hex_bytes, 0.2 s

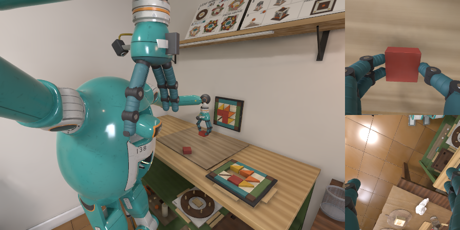R -33 83 293, 0 100 0, 39 0 92, 126, tips 0 -75 146, 12 74 147, -12 74 147. L 222 448 1091, 0 100 -1, -63 1 77, 47, tips 0 32 145, 12 -32 147, -12 -32 147. Base. Camera 534, 0 28 96, 100 0 0

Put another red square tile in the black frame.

8008008008008008000008008008008008008008008008008C761E7C5853807BEDBED800800800800800800800800800800800800
